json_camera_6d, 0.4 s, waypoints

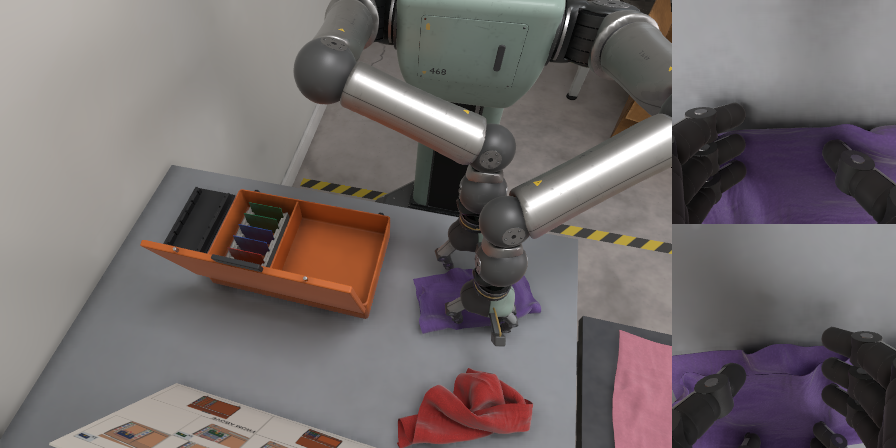R 269 75 942, 12 55 82, 98 -17 -3, 53, tips 0 -36 145, 23 35 147, 0 35 147, -23 34 147. L 281 186 905, 11 54 83, -99 2 12, 54, tips 0 37 145, 23 -35 147, 0 -35 147, -23 -34 146. Base. Camera 896, -9 -55 -83
{"right": {"position": [0.269, 0.075, 0.942], "rotation": [-0.125, -0.814, 0.567, 0.984, -0.173, -0.031], "gripper": 0.053, "thumb": [0.000, -0.036, 0.145], "index": [0.023, 0.035, 0.147], "middle": [0.000, 0.035, 0.147], "ring": [-0.023, 0.034, 0.147]}, "left": {"position": [0.281, 0.186, 0.905], "rotation": [-0.050, 0.839, -0.542, -0.993, 0.016, 0.117], "gripper": 0.054, "thumb": [0.000, 0.037, 0.145], "index": [0.023, -0.035, 0.147], "middle": [0.000, -0.035, 0.147], "ring": [-0.023, -0.034, 0.146]}, "base": [0.000, 0.000, 0.000]}

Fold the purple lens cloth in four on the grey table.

{"right": {"position": [0.271, 0.096, 0.958], "rotation": [-0.119, -0.817, 0.565, 0.985, -0.168, -0.034], "gripper": 0.054, "thumb": [0.000, -0.037, 0.145], "index": [0.023, 0.035, 0.147], "middle": [0.000, 0.035, 0.147], "ring": [-0.023, 0.035, 0.147]}, "left": {"position": [0.283, 0.187, 0.907], "rotation": [-0.048, 0.839, -0.542, -0.992, 0.024, 0.124], "gripper": 0.052, "thumb": [0.000, 0.034, 0.144], "index": [0.023, -0.035, 0.147], "middle": [0.000, -0.035, 0.147], "ring": [-0.023, -0.035, 0.146]}, "base": [0.000, 0.000, 0.000]}
